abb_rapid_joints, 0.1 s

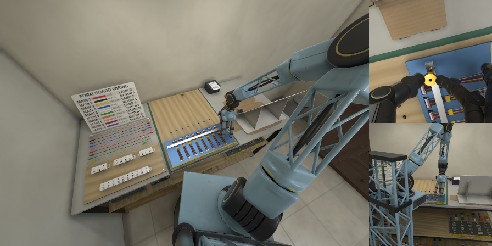R joints 35 35 40 125 -42 34 -156, 584 -12 74, 1 0 -100, -98 -21 -1, 19, tips 0 -22 176, 30 100 175, 0 20 178, -30 95 176. Torso joints 488. Base. Head 7 54. Camera 13 212 828, 59 7 -81, 12 -99 0
MoveAbsJ [34.8,35.2,40.0,124.8,-41.9,33.6,-155.9], vmax, fine, tool0;
g_MoveTo 18.8;
Set_thumb [0.0,-22.4,175.8];
Set_index [30.3,99.7,174.7];
Set_middle [0.0,19.7,177.6];
Set_ring [-30.3,95.4,175.9];
Set_torso [487.9];
Set_base [0.0,0.0,0.0];
Set_head [6.8,53.7];

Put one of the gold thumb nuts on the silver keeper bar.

MoveAbsJ [35.3,35.5,39.9,124.6,-42.0,33.7,-156.5], vmax, fine, tool0;
g_MoveTo 3.8;
Set_thumb [0.0,-12.5,172.6];
Set_index [30.3,99.6,174.8];
Set_middle [0.0,5.7,172.6];
Set_ring [-30.3,95.0,176.1];
Set_base [0.1,0.0,0.0];
